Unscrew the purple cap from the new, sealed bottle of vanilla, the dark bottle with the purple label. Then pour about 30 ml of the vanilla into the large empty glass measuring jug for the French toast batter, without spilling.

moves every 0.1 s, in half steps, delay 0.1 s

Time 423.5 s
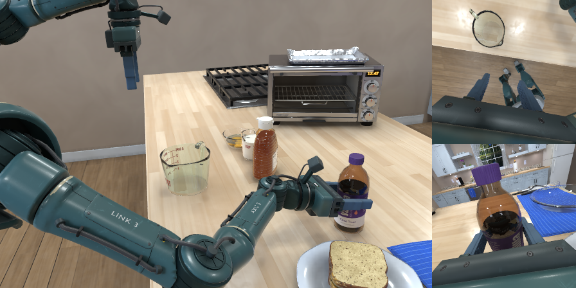C523 R576610428596517522522500402066e488593350 L450549456501600500510500401060e378511468

hold
hold
hold
R500494500
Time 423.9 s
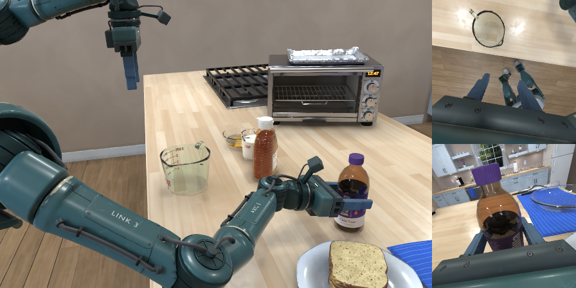C523 R576610428596517522522500402066e488593350 L450549456500600500510500401060e378511468

R500488500
R496474501500498500500
R491464502500496500500
R478460504502492499500
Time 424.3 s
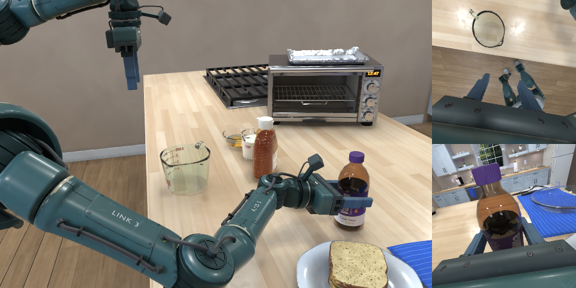C523 R576608429596518522523500403066e488592350 L450549456500600500510500401060e378511468

R462462507502488499500
R445466510500482500500
R429470512500478500500 L499502498
R411478516500472500500 L500504497
